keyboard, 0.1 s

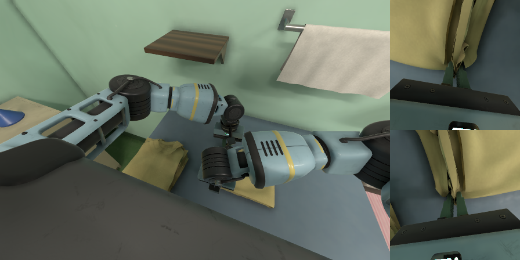R 86 505 147, 17 98 8, 94 -13 -32, 9. L 142 506 302, 8 98 -16, -94 13 33, 9. Base. Head 20 52. Camera 525, 0 78 62, 100 0 0

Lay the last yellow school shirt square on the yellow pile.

R> x2 L> x4
